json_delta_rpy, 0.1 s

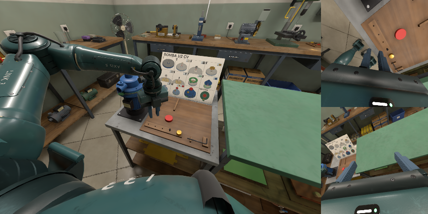R 214 -502 483, 86 4 -50, -4 -99 -14, 110. L 409 172 150, 0 0 -100, 68 -73 0, 21. Base. Head 20 42. Camera 107 29 496, 69 26 -67, 35 -94 0

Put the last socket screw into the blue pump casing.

{"left": {"position": {"x": 4.8, "y": -16.0, "z": -17.6}, "rotation": {"roll": 0.1, "pitch": 0.1, "yaw": 7.4}}}
